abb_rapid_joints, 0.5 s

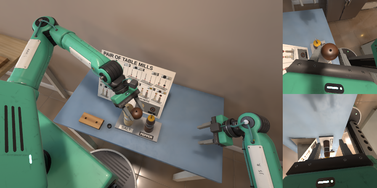R joints 72 71 -63 107 -63 96 -78, 482 -343 182, -22 45 -86, -90 -44 0, 60. L joints 101 33 -92 128 -75 44 -8, 381 -62 231, -12 -68 -73, -99 17 1, 54. Torso joints 571. Base. Camera 158 -213 806, 46 28 -84, 57 -82 4
T_ROB_R: MoveAbsJ [72.1,71.0,-63.1,106.8,-62.9,95.6,-77.6], vmax, fine, tool0;
T_ROB_R: g_MoveTo 59.7;
T_ROB_L: MoveAbsJ [101.2,33.0,-92.2,127.7,-74.8,44.1,-7.5], vmax, fine, tool0;
T_ROB_L: g_MoveTo 53.8;
Set_torso [570.8];
Set_base [0.0,0.0,0.0];

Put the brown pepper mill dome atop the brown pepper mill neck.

T_ROB_L: MoveAbsJ [101.6,31.8,-92.9,125.7,-77.0,43.5,-3.9], vmax, fine, tool0;
T_ROB_L: g_MoveTo 38.4;
